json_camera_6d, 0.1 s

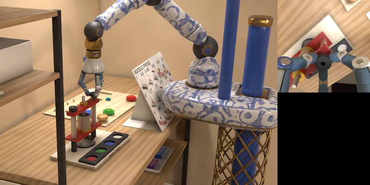R -181 3 1639, -4 95 32, 100 5 -4, 25, tips 0 -21 146, 18 9 145, -18 9 145. Base. Camera 725, 3 -95 -31
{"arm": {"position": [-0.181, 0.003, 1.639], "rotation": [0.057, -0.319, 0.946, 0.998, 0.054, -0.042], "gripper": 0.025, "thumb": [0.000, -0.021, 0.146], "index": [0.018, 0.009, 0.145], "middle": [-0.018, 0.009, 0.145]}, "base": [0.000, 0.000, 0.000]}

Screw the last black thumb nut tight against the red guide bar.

{"arm": {"position": [-0.181, -0.001, 1.638], "rotation": [0.057, -0.319, 0.946, 0.998, 0.055, -0.041], "gripper": 0.010, "thumb": [0.000, -0.008, 0.141], "index": [0.006, 0.000, 0.139], "middle": [-0.006, 0.000, 0.139]}, "base": [0.000, 0.000, 0.000]}
